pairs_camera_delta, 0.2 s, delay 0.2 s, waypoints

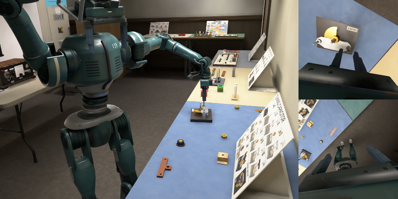R -129 -166 840, 4 94 34, -76 25 -60, 110. L 324 -10 1559, 5 94 32, 17 -33 93, 33. Base. Camera 631, -4 -94 -34

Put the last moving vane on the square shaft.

R: position x=+0 y=+1 z=+0 | L: position x=-1 y=-14 z=-5 rotation rx=+0.0 ry=+0.5 rz=+0.4 grip=+11 | base forward=+0 left=+0 turn_left=+0.0
